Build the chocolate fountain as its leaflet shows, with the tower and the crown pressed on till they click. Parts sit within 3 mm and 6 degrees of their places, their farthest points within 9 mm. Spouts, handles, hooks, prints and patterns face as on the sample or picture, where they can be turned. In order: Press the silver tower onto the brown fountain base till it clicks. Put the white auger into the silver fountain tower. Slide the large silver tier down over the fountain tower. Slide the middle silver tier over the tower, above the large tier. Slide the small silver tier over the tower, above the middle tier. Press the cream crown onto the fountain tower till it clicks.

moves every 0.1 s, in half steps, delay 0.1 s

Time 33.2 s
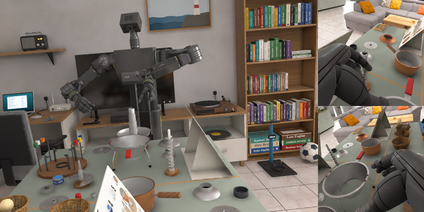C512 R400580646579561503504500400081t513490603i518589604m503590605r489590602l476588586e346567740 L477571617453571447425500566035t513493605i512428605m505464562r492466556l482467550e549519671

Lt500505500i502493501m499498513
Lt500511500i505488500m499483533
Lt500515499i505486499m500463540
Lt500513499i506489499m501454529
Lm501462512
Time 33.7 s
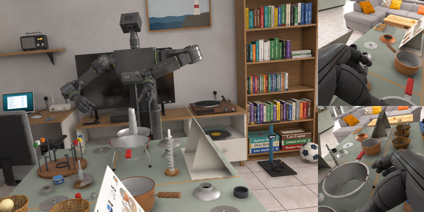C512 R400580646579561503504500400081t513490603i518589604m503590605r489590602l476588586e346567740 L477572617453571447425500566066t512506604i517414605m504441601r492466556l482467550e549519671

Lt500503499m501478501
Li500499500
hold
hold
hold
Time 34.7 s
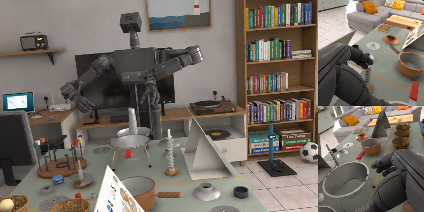C512 R400580646579561503504500400081t513490603i518589604m503590605r489590602l476588586e346567740 L483575611456570444422500562061t512495604i520423605m505422605r492466556l482467550e552521672

L589544428497482501500t500488500i500511500m500512500e517518507
Re501498498 L593546427497480501500t500494500i500512500m500512500e514526509
L591546426497480501500t500496500i500509500m500505500e515544511
L589546428497480501500t500497500m500505500e510552509
L585544433497482501500m500503500e506556508
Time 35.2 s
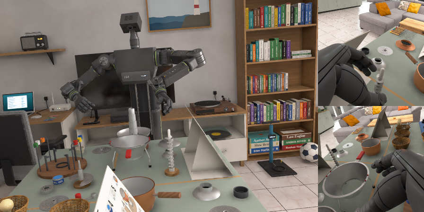C512 R400580646579561502503500400081t513490603i518589604m503590605r489590602l476588586e345567740 L501584596463569438414500551037t512486605i520437605m505435605r492466556l482467550e555528674

L571536443497484501500t500499500i500502500m500502500e500554506
L555526459497488501500t501494499i500504499m500504499r500500499l500500499e500546506
L533514475t500498500i500501500m500501500r499500500l501500500
L516506490498496499500t500499500i500499500r499500500
Lt500502500r500500501
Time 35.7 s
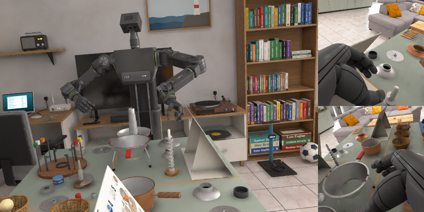C512 R400580646579561503504500400081t513490603i518589604m503590605r489590602l476588586e345567740 L512590587467568435411500545030t513482604i520440605m505439605r491466555l482467550e556535676

hold
Lt500501500
hold
hold
Lr500500499
L499502502
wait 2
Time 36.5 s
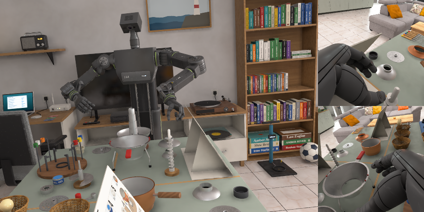C512 R400580646579561503504500400081t513490603i518589604m503590605r489590602l476588586e345567740 L512590587468568434410500544032t513483604i520438605m505439605r492466555l483467550e555536675

hold
L494512487e482520492
L485526474e468534488
L476542457e449556483
L472552451e437558482
L475548454
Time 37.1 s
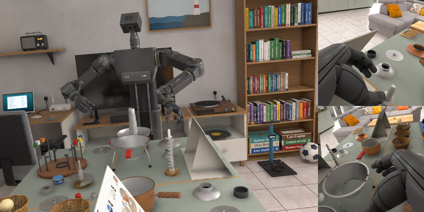C512 R400580646579561503504500400081t513490603i518589604m503590605r489590602l476588586e345567740 L509595582468568434410500544032t513483604i520438605m505438605r492466555l483467550e549542673

L479538466
L488524479
L493514489t500497500i500503500m500503500
Lt500495500i500505500m500505500
L501502498m500505500
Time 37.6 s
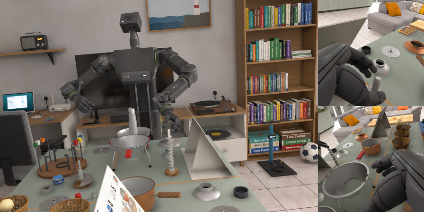C512 R400580646579561503504500400081t513490603i518589604m503590605r489590602l476588586e345566740 L506602576468568434410500544030t513482604i520440605m505440605r492466555l483467550e541547671

Lt500496500i500505500m500505500
Lt500496500i500505500m500505500
Lt500496500i500505500m500505500
Lt500496500i500505500m500505500
Lt500496500i500505500m500505500
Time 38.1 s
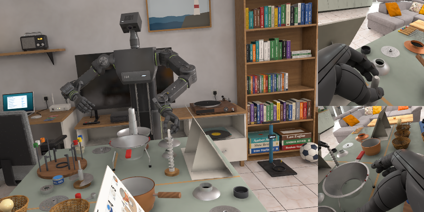C512 R400580646579561503504500400081t513490603i518589604m503590605r489590602l476588586e345566740 L506602575468568434410500544016t513476604i520447605m505448605r492466555l483467550e541547671

Lt500496500i500505500m500505500
Lt500496500i500505500m500506500
Lt499500500i500506500m500501500
Lt500498500i500503500m500502499
Lt500493498i499502499m500503498l500500499
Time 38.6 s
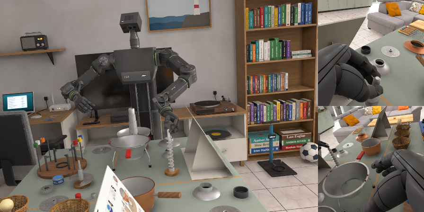C512 R400580646579561503504500400081t513490603i518589604m503590605r489590602l476588586e345566740 L506602575468568434410500544009t513474605i520454606m506452606r492466555l483467550e541547671

Lt501488497i499503498m499505498r500500497l500500498
Lt501491497i499502498m499503498
L499496502l500500498
L499490502t500493498r500500498l500500498
L499482502m500504499r500500498
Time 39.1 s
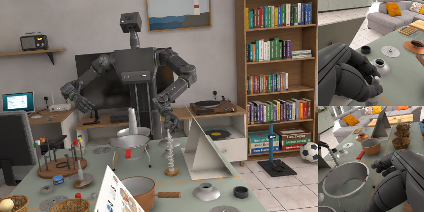C512 R400580646579561503504500400081t513490603i518589604m503590605r489590602l476588586e345566740 L506602575468568434410500544007t513472604i520453605m505452605r492466553l482467548e541547671

L501476503
L501468503r500499498l500499498
L503458503
L501444503
L501432503502500501500e514468496
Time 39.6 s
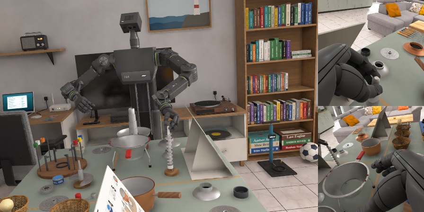C512 R400580646579561503504500400081t513490603i518589604m503590605r489590602l476588586e345566740 L506596575468568434410500544007t513472605i520453605m505453606r492465550l482466545e543544671

L501422503503500499500e513460494
L501414503e513454494
L499406502503500499500t501492498i500504499m500504498r500499499l500499499
L499398502505500497500t501491497m500505498
L502396501r500499498l500499499
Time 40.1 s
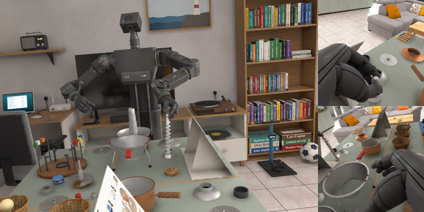C512 R400580646579561503504500400081t513490603i518589604m503590605r489590602l476588586e345567740 L506580575469569435410500544007t513472605i520453605m505453606r492465549l482466544e547535670

L501398503505500497500l500500499
L501410503i499504498e503454497
L501422503503500499500e499458496
L501440503503500499500e499468497
L501456503
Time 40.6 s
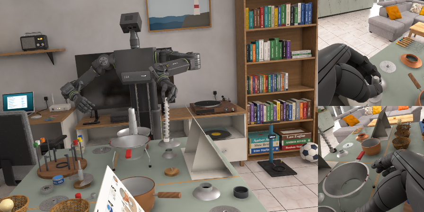C512 R400580646579561503504500400081t513490603i518589604m503590605r489590602l476588586e345567740 L506561575470572437410500544006t513472604i520453605m505453606r492464548l481465543e548526670

L501472503
hold
hold
hold
hold
